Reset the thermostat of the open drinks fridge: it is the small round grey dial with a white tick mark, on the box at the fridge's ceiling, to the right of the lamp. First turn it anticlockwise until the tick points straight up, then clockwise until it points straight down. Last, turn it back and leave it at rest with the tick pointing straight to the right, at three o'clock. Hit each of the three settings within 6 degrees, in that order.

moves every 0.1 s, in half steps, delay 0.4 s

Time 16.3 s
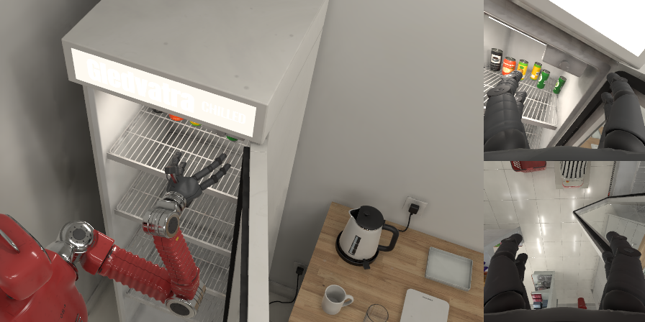C548 R493883365500600500536500593126t518426647i518574647m482574647r482426647e427843320 L498808529540499592583459463126t518574647i518426647m482426647r482574647e491888468

done
